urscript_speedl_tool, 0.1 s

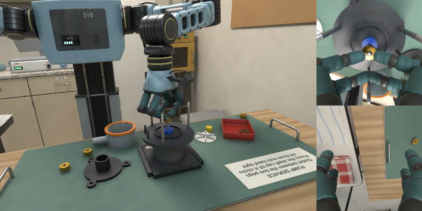R -459 79 423, 0 100 0, 99 0 17, 112, tips 19 -66 131, 19 66 131, -19 66 131, -19 -66 131. L 1 210 488, 0 100 -1, -69 0 -73, 10, tips 19 13 109, 19 -13 109, -19 -6 108, -19 6 108. Base. Camera 322, -1 33 94, 100 4 0

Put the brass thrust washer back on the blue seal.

speedl(in_tool([0.000, 0.000, 0.000, 0.00, 0.00, 0.00]), a=5) # right
rq_move(0) # right
set_thumb([0.000, 0.000, 0.000]) # right
set_index([0.000, 0.000, 0.000]) # right
set_middle([0.000, 0.000, 0.000]) # right
set_ring([0.000, 0.000, 0.000]) # right
speedl(in_tool([0.001, -0.002, 0.066, 0.00, 0.00, 0.00]), a=5) # left
rq_move(255) # left
set_thumb([0.000, 0.000, 0.000]) # left
set_index([0.000, 0.000, 0.000]) # left
set_middle([0.000, 0.000, 0.000]) # left
set_ring([0.000, 0.000, 0.000]) # left
set_base([0.000, 0.000, 0.00])
